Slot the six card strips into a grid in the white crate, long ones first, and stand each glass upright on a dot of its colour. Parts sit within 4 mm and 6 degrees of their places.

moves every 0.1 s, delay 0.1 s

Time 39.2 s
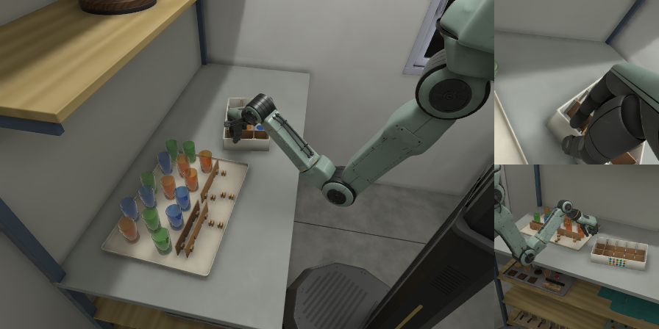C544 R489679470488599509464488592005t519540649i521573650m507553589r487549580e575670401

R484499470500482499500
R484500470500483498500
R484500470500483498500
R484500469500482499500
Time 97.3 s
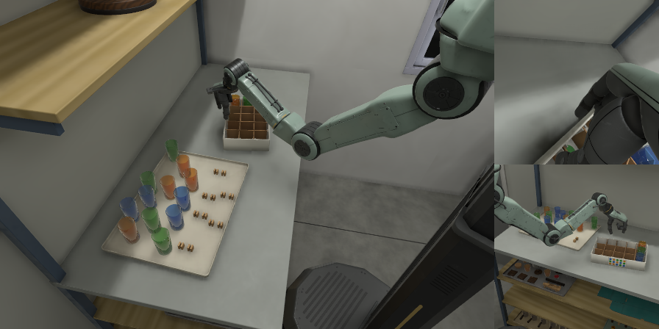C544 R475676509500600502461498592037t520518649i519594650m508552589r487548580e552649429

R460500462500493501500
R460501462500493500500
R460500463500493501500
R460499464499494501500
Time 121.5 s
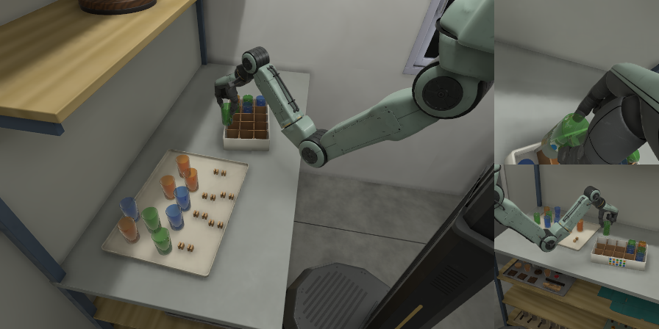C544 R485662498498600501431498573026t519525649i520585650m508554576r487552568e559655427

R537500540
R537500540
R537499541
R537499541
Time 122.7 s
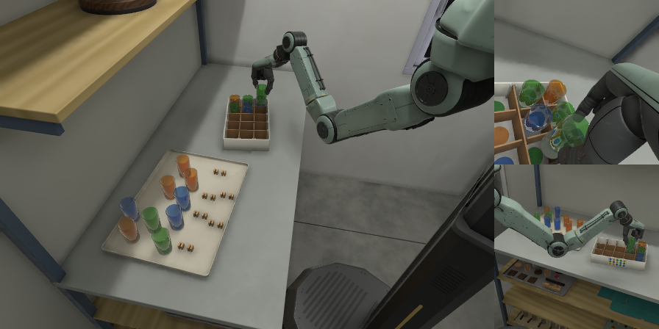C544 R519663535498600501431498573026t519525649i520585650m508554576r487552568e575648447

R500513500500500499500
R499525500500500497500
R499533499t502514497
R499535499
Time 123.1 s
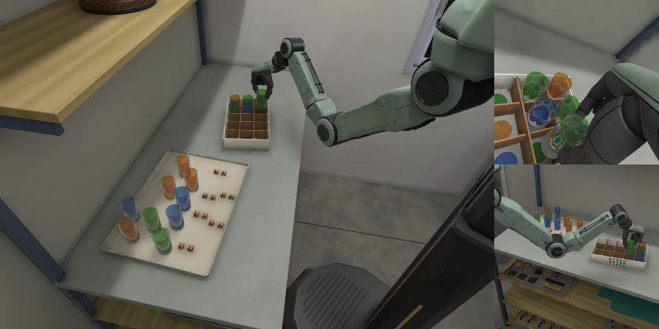C544 R518671535501600501431500573026t519525649i520585650m508554576r487552568e575650445

R500533500
R501526500
R501517500
R500509500
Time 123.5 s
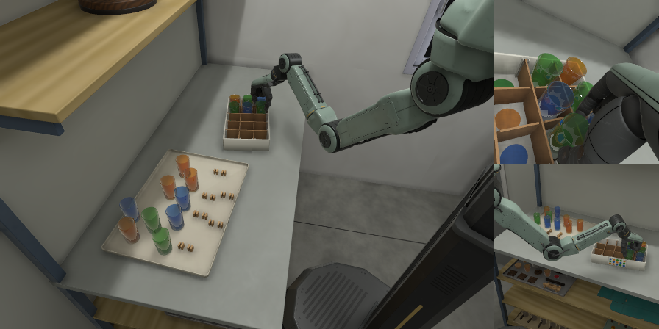C544 R519684534501600501431500573026t520525649i520585650m508554576r487552568e576653441

R500503500
hold
hold
Rt501507499i501493499
R499499500t499500500i500499500
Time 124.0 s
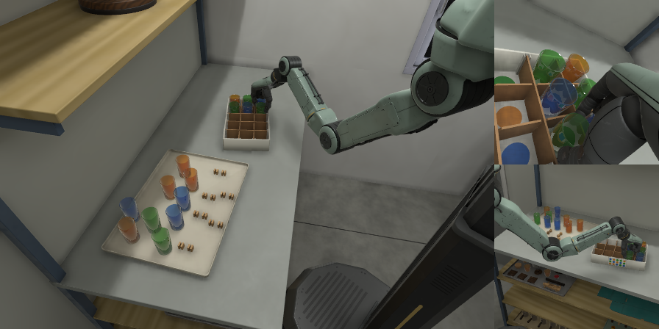C544 R519686535501600502431499573026t520525649i520585650m508554576r487552568e577654440

Rt500499500i500501500
hold
Rt501500500i500501500
Rt500499500i500501500
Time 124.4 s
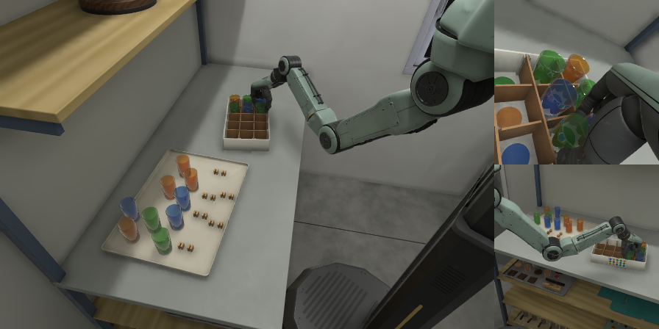C544 R518685534501600502431500573029t519523649i520587650m508554576r487552568e577654440

Rt500495500i500505500m500500501r500500501
Rt500492500i500509500m500499506r500498505
Rt500494500i500507500m500498509r500497508
R500493498t500497500m500498509r500497508
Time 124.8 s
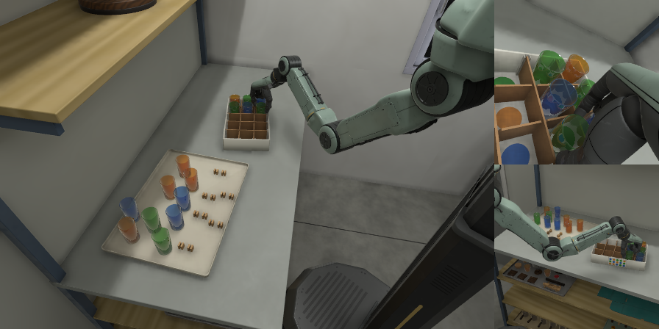C544 R518685535501600502431499573036t519518649i520593650m508553579r487551570e577654440

R498481495m500500507r500499506
R491477485t500501500m500501505r500499504
R481483469t500502500i500499500r500500503
R475491458
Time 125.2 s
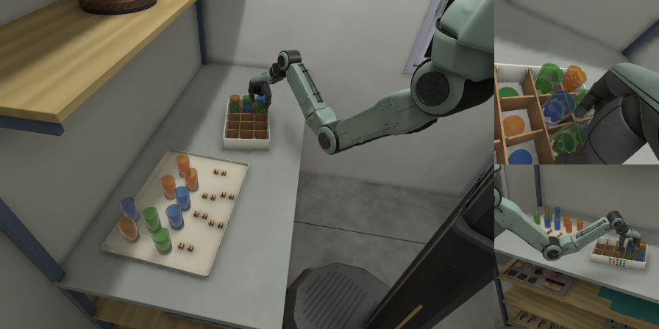C544 R516678530501600502432499573038t519516649i520595650m508552588r487548578e575654440

R473496454
R472498455
R473500455499500501500
R473500455
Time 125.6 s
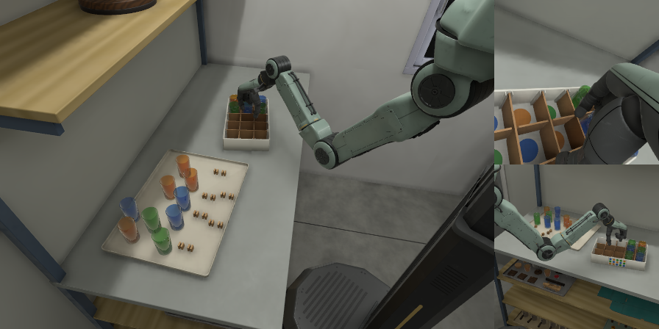C544 R503676509501600502432499573037t519518649i520594650m508553589r487549579e572659429

R473500455
R473500455
R473501455
R473500455
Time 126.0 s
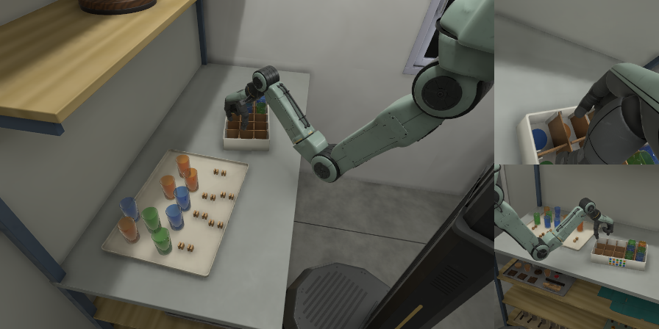C544 R491676489500600502432499573037t519518649i520594650m508553589r487549579e569663419

R473500455
R473500455
R473500455
R473500455
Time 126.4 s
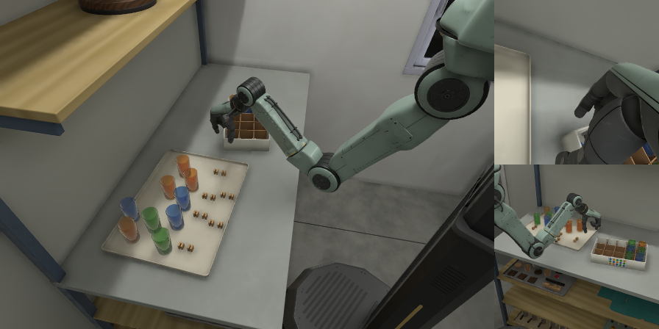C544 R479676469500600502432499573037t519518649i520594650m508553589r487549579e565664410

R473500455
R473500455
R473500455
R473500455500500501500
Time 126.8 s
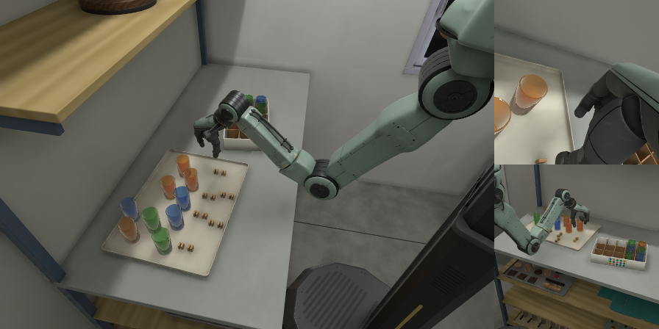C544 R467676449500600502432499573037t519518649i520594650m508553589r487549579e560664402

R473500456
R474500456
R474500455
R473499455
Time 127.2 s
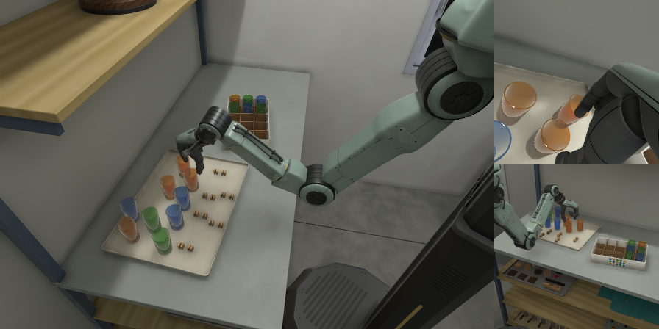C544 R455676428499600502432498573037t519518649i520594650m508553589r487549579e553662394

R473500455
R473500455
R473500455
R473499455
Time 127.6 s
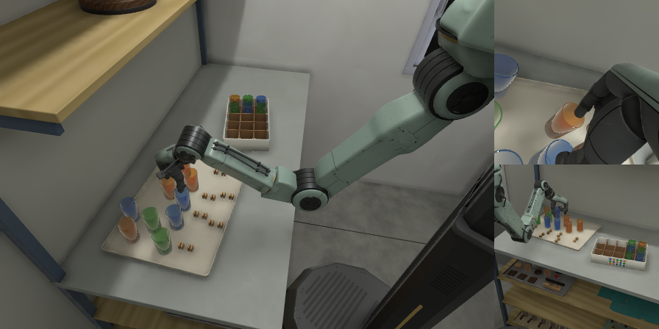C544 R442676408499600502432498573037t519518649i520594650m508553589r487549579e545658386

R473499455
R476500460
R481502468
R488502479
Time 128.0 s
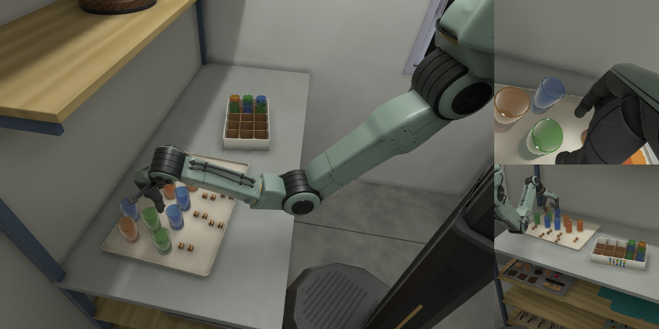C544 R431676389500600502432498573037t519518649i520594650m508553589r487549579e536651377

R495501491
hold
hold
hold
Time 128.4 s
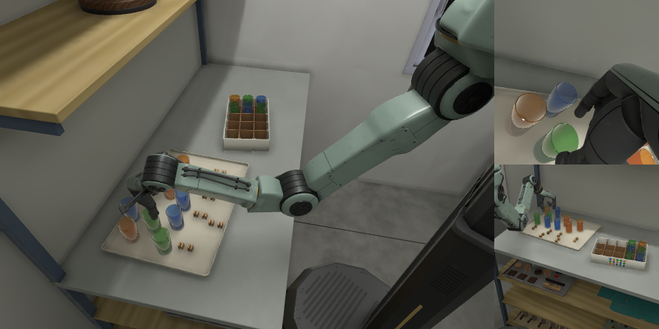C544 R429677385499600502432498573037t519518649i520594650m508553589r487549579e534648375

hold
R501508501500500501500
R501517501
R501518501
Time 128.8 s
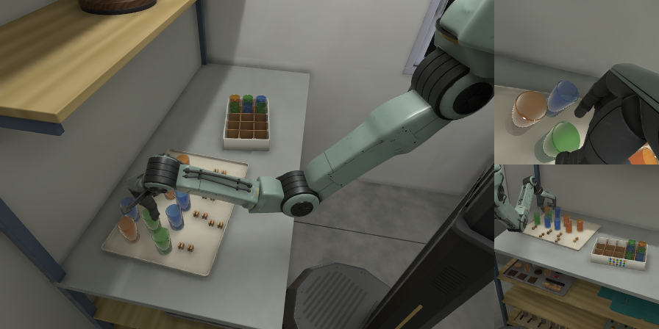C544 R429680386498600502432498573037t519518649i520594650m508553589r487549579e535649375

R501514500t500501500i500497500
R500510500t500505500i500494500
R500507500
Ri500494500
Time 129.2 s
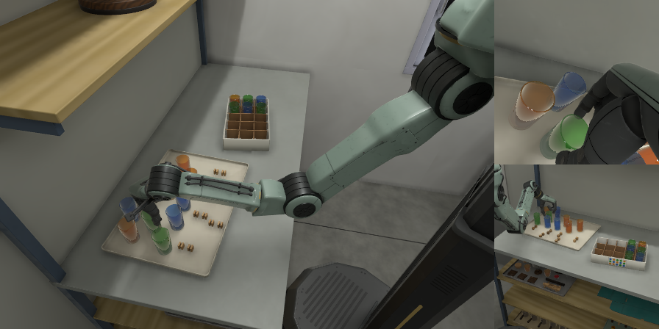C544 R429685386498600502432498573033t519520649i520590650m508553589r487549579e537651375

Rt500504500i500494500
Rt500504500i500494500
Rt500501500i500497499
Rt501505499i501493498m500500499r500500499
Rt501510498i501489497m500500496r500500496
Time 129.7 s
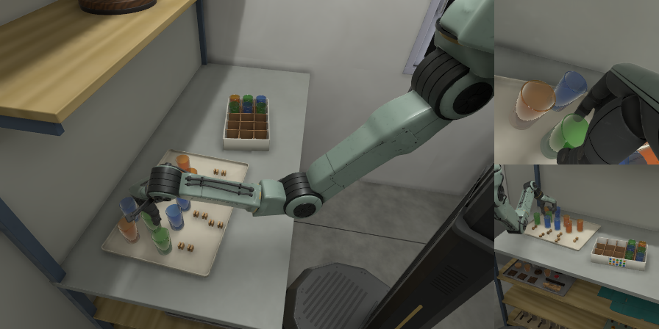C544 R429686386498600502432498573028t519522649i520586651m508553589r487549579e537651375

Rt501514497i501487497
Ri501488498m500500496r500500496
R500497500m500500496r500500497
R500484500t501513498i502487498m500500496r500500497
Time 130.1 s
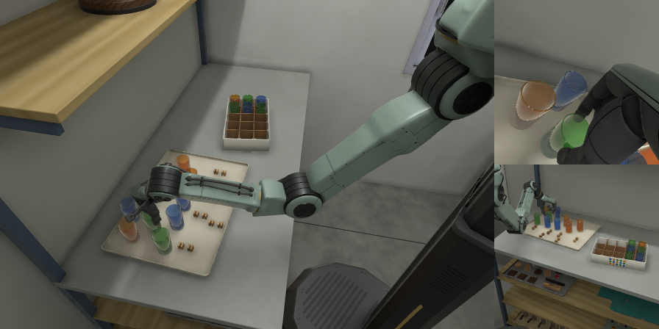C544 R429686386498600502432498573027t519523648i520584650m508553585r487549575e537651375

R501469502m500500496r500500497
R505460511m500500496r500501497
R510458522
R515465534500501500500m500500497r500501497
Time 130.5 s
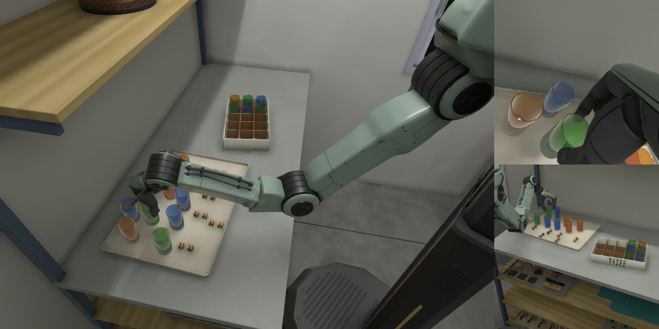C544 R430674388498600502432497573026t519523648i520585650m508553580r487549572e535649376

R519476543m500501497r500501497
R521487548500501499500
R522494550
R522498550500501499500r499501499
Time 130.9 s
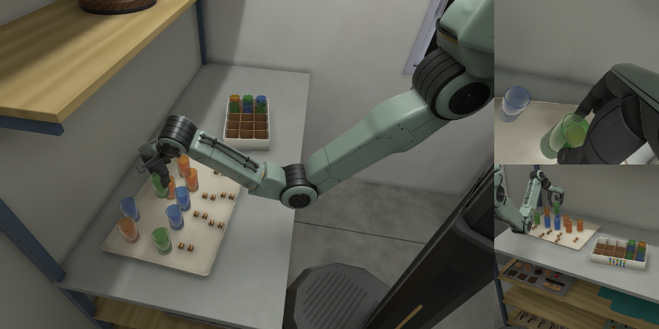C544 R438663406498600502433497574027t519523648i520585650m508554576r487550568e536651384

R522499550
R522500550500501500500
R521500550
R521500550501501500500
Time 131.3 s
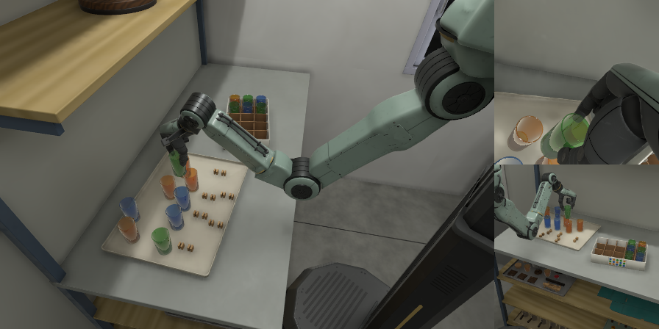C544 R448662428498600501433498575027t519523648i520585650m508554576r486551567e542655394

R522500550501502500500
R522499549
R522499549
R522500550500501499500
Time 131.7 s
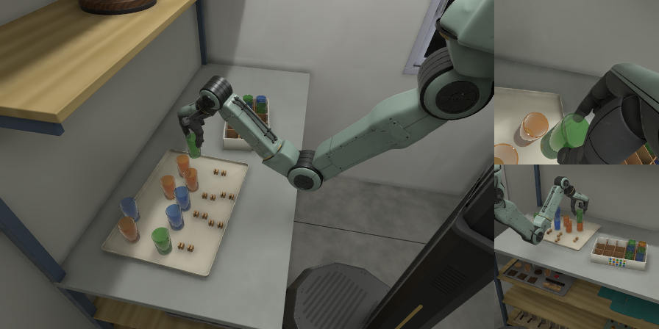C544 R457662450498600502435497576027t519523648i520585650m508554576r486551567e547656404

R522500550
R521500550501501500500
R521500550
R522499549500502500500
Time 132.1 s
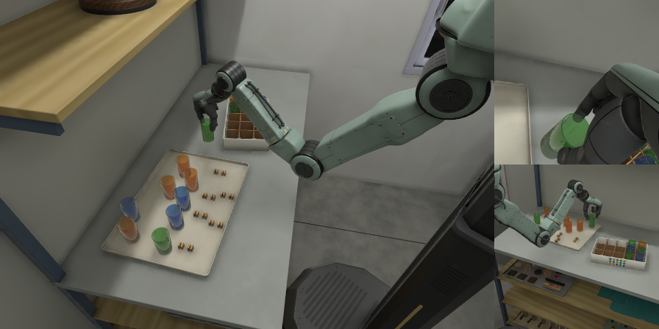C544 R467662473499600502435498576027t519523648i520585650m508554576r486551567e551655415

R522499549
R522500550
R522499550501501501500
R522499550
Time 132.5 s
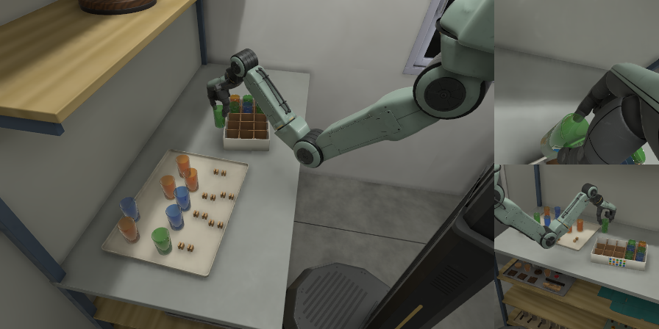C544 R477662495499600501437498577027t519523648i520585650m508554576r486551567e554652426

R521500548501501500500
R518501541
R513502531
R507502516
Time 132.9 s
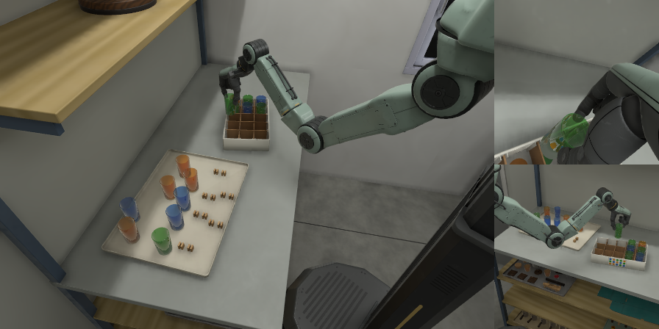C544 R486662516499600502438498578027t519523648i520585650m508554576r486551567e558648437

R502499504
R500499499
R500500499500501500500
hold
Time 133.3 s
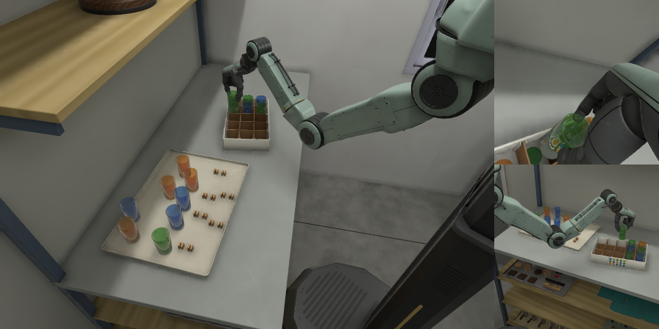C544 R488663521498600502438497578027t519523648i520585650m508554576r486551567e559647439

hold
R499512500
R499525500499499499500
R499534500
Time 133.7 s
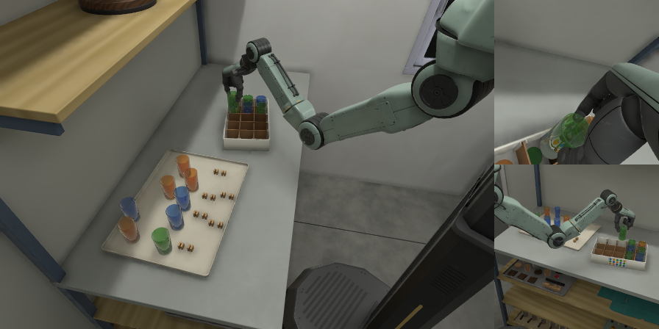C544 R488665521499600502438498579027t519523648i520585650m508554576r486551567e559647438

R500536500
R501533499
R500526500
R500517500
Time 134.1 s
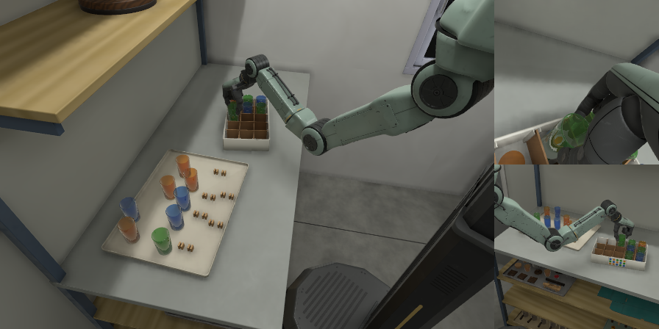C544 R488680521500600501438499578027t519523648i520585650m508554576r486551567e562651435

R500508500
R500503500
hold
hold
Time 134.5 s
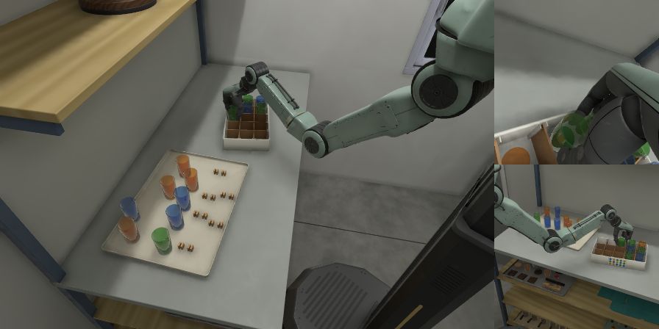C544 R488685521499600501438499578027t519523648i520585650m508554576r486551567e562652434

Rt500509499i501490498
R500499500t500503500i500497500
Rt500499500i500501500
hold
Ri500501500
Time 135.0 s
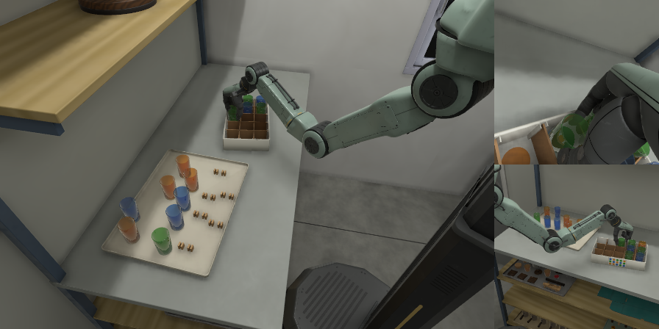C544 R488685521499600501438499578030t519522649i520586650m508554576r486551567e562652434

Rt500499500i500501500
Rt500497500i500503500
Rt500493500i500509500m500499504r500499503
Rt500495500i500507500m500500507r500499506
R499492498m500500507r500499507
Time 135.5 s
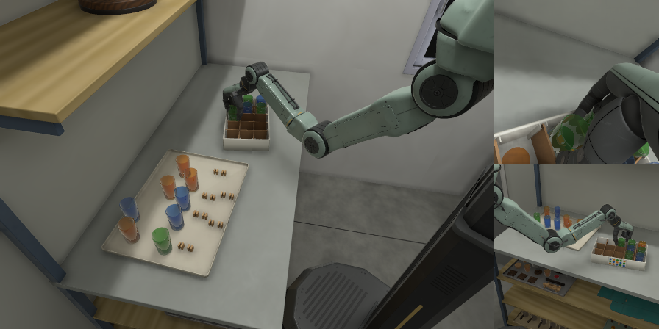C544 R488685521499600501438499578036t519517649i520592650m508553578r486551569e562652434

R498480496t501501500m500500507r501499507
R491478485500498500500m500499506r501499506
R482486469500495500500t500502500m500499505r501499505
R476493458500494500500r500499503
